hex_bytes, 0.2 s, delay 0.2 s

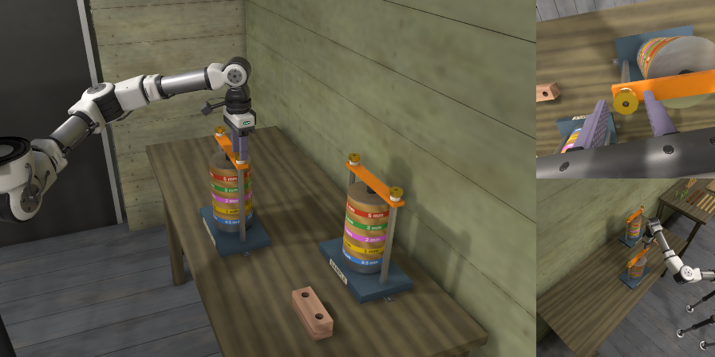R -79 587 1206, 0 100 0, -42 0 91, 46. Base. Camera 1673, 0 49 87, 100 0 0

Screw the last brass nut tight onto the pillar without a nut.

907810721800800800381800800800
